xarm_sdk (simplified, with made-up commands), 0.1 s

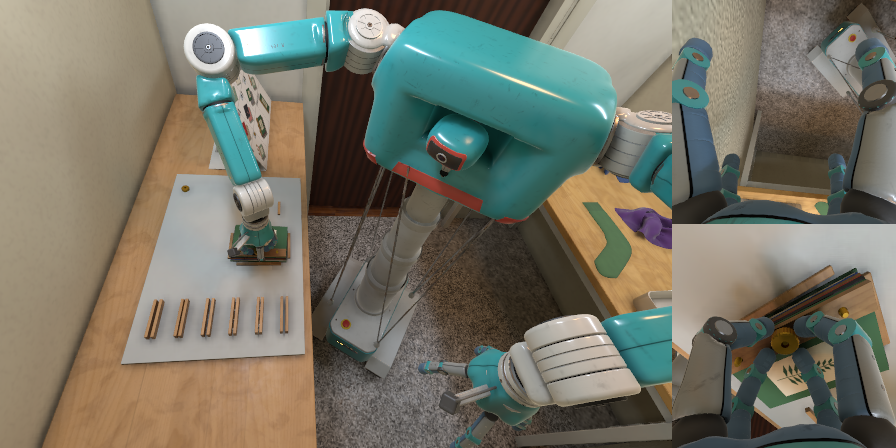R 375 -333 52, 1 0 -100, -67 -74 0, 26, tips 0 -20 123, 20 0 123, 0 20 123, -19 0 123. L 518 180 298, 0 0 -100, 0 -100 0, 126, tips 0 73 123, 73 0 123, 0 -73 123, -73 0 123. Base. Camera 714 -18 793, -57 -20 -79, -48 87 13
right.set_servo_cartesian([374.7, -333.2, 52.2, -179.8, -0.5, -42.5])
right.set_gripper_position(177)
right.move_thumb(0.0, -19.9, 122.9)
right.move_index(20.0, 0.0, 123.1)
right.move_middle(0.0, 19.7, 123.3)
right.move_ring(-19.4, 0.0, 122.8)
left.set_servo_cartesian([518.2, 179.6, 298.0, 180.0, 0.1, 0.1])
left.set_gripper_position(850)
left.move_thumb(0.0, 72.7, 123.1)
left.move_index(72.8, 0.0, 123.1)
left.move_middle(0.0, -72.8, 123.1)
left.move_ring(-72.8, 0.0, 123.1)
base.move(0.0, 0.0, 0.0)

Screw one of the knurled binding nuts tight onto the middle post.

right.set_servo_cartesian([375.6, -333.9, 52.7, -179.8, -0.5, -42.9])
right.set_gripper_position(126)
right.move_thumb(0.0, -16.0, 122.8)
right.move_index(15.2, 0.0, 123.1)
right.move_middle(0.0, 14.5, 122.8)
right.move_ring(-15.5, 0.0, 122.7)
left.set_servo_cartesian([518.1, 179.5, 298.2, 180.0, 0.1, 0.1])
base.move(0.1, 0.0, 0.0)
